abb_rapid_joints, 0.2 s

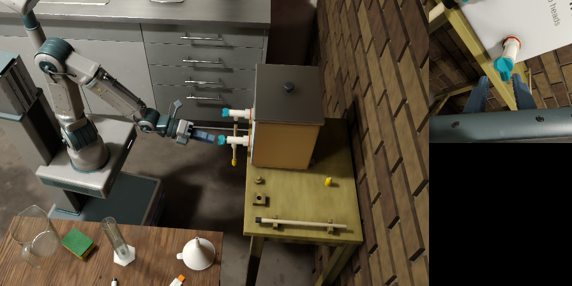R joints 39 0 40 138 -3 -33 -66, 577 22 932, 97 6 -25, 26 -35 90, 33. Torso joints 291. Base. Camera 817 -789 2021, -16 58 -80, 97 25 -2
MoveAbsJ [38.8,-0.1,40.4,137.6,-3.5,-32.8,-65.8], vmax, fine, tool0;
g_MoveTo 33.2;
Set_torso [291.3];
Set_base [0.0,0.0,0.0];

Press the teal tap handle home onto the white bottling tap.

MoveAbsJ [38.2,5.7,39.3,140.2,-6.8,-49.3,-80.2], vmax, fine, tool0;
Set_base [0.1,0.0,0.0];
